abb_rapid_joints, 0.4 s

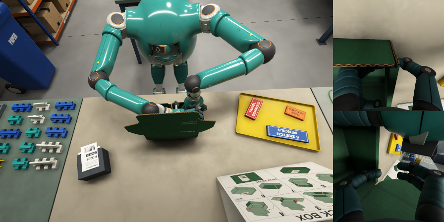R joints 101 38 -69 80 123 -33 -60, 572 162 98, 5 90 -43, -19 43 88, 30, tips 0 -22 126, 12 25 131, -12 25 131. L joints 110 62 -81 112 87 -85 -13, 487 148 16, 7 8 -99, -4 100 8, 11, tips 0 14 129, 12 -14 130, -12 -13 131. Torso joints 384. Base. Camera 863 71 785, -45 -8 -89, -1 100 -9
T_ROB_R: MoveAbsJ [101.0,38.2,-69.3,80.0,122.8,-33.0,-60.2], vmax, fine, tool0;
T_ROB_R: g_MoveTo 30.1;
T_ROB_R: Set_thumb [0.0,-22.3,126.4];
T_ROB_R: Set_index [11.5,24.9,131.0];
T_ROB_R: Set_middle [-11.5,25.0,131.3];
T_ROB_L: MoveAbsJ [109.7,61.9,-80.6,111.7,87.2,-84.8,-13.4], vmax, fine, tool0;
T_ROB_L: g_MoveTo 10.6;
T_ROB_L: Set_thumb [0.0,14.3,128.6];
T_ROB_L: Set_index [11.5,-13.5,130.3];
T_ROB_L: Set_middle [-11.5,-13.4,130.8];
Set_torso [383.6];
Set_base [0.0,0.0,0.0];

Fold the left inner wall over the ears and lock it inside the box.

T_ROB_R: MoveAbsJ [100.4,37.9,-69.2,79.9,122.9,-33.0,-60.5], vmax, fine, tool0;
T_ROB_R: g_MoveTo 21.1;
T_ROB_R: Set_thumb [0.0,-15.8,126.8];
T_ROB_R: Set_index [11.5,20.5,128.4];
T_ROB_R: Set_middle [-11.5,19.6,128.7];
T_ROB_L: MoveAbsJ [109.6,61.8,-80.6,111.6,87.1,-84.7,-13.5], vmax, fine, tool0;
T_ROB_L: g_MoveTo 30.0;
T_ROB_L: Set_thumb [0.0,24.3,129.6];
T_ROB_L: Set_index [11.5,-22.5,130.3];
T_ROB_L: Set_middle [-11.5,-23.4,130.8];
Set_base [-0.1,0.0,0.0];
